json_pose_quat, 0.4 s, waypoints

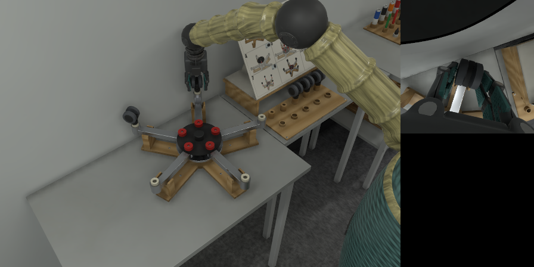R 893 -287 148, 10 -14 -99, -80 -60 0, 50. Camera 192 629 1033, 43 -56 -71, -82 -57 -4
{"arm": {"position": [0.893, -0.287, 0.148], "rotation": [0.038, 0.890, -0.448, 0.078], "gripper": 0.050}}

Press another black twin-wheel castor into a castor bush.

{"arm": {"position": [0.893, -0.285, 0.147], "rotation": [0.037, 0.890, -0.448, 0.077]}}
